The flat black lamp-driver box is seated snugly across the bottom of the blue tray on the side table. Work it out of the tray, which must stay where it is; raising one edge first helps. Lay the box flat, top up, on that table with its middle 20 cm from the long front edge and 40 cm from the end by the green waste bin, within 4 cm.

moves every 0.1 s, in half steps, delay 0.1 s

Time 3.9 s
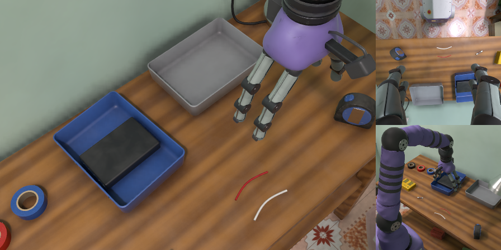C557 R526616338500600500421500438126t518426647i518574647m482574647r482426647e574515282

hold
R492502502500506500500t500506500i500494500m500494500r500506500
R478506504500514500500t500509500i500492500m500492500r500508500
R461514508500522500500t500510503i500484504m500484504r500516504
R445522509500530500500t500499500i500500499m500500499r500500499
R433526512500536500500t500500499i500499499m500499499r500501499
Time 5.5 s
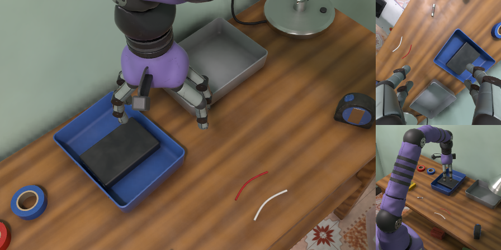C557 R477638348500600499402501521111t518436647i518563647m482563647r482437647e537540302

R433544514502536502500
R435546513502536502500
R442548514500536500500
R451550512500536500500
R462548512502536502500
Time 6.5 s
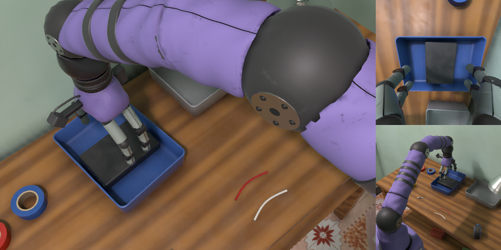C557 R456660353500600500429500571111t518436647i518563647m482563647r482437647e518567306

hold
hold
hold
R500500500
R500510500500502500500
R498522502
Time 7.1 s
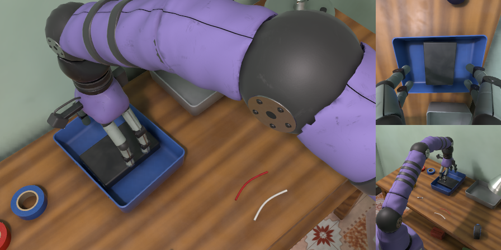C557 R456662353500600500430500572111t518436647i518563647m482563647r482437647e517568307

R498538502500502500500
R498552502500504500500
R500552500
R500546500t500504500i500498500m500498500r500502500
R500534500t500505501i500495501m500495501r500505501
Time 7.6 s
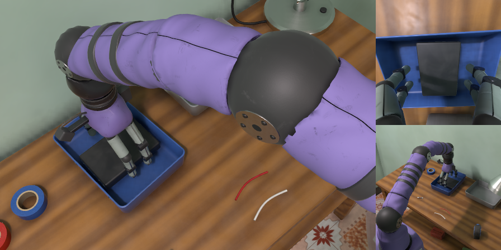C557 R455674354500600499432501573110t518437647i518563647m482563647r482437647e515576308

R500524500t500517501i500476502m500476502r500524502
R500510500t500501500i500498500m500498500r500502500
Rt500510500i500484500m500484500r500516500
Rt500522499i500466496m500467496r500534496
R500500500t500539494i500445486m500445486r500555486
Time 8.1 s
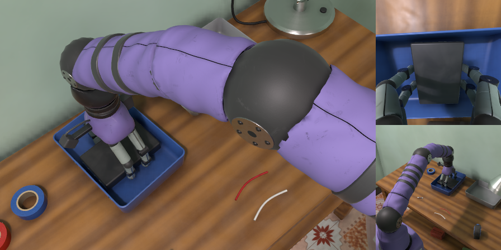C557 R455677354500600500432500573085t518449648i518550648m482550648r482449648e514578309

Rt500536494i500448486m500448486
hold
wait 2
R500496498505500495500
R500490498510500490500
R497484496512500489500
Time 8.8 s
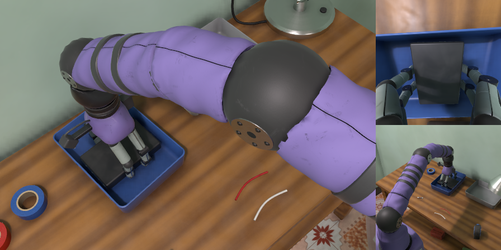C557 R455677354503600502432500573083t518450647i518549648m482549648r482450648e513578307

R497476496510500490500
R495462497509500492500
R498450498507500494500
R500444498
R500444500
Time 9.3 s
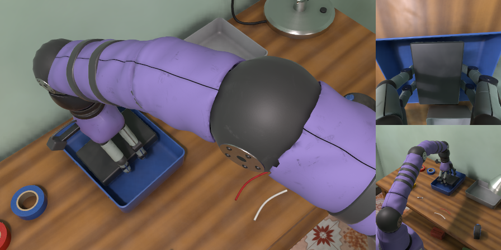C557 R455668353510599510432500573083t518450647i518549648m482549648r482450648e512574302

R500456500
R502468500
R502482500
hold
hold
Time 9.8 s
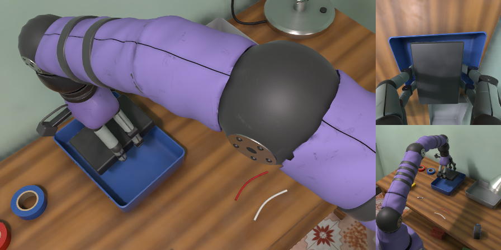C557 R455659353510599510432500573083t518450647i518549648m482549648r482450648e513570301

hold
R515498503498500500500
R534498507
R558498512496500503500
R577498515497500505500
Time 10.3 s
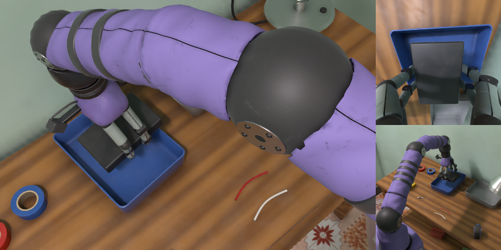C557 R462659355509599508432500573083t518450647i518549648m482549648r482450648e516564302

R592496518495500505500
R600496520495500505500
R603498523495500505500
R603498522493500506500
R601498522493500506500
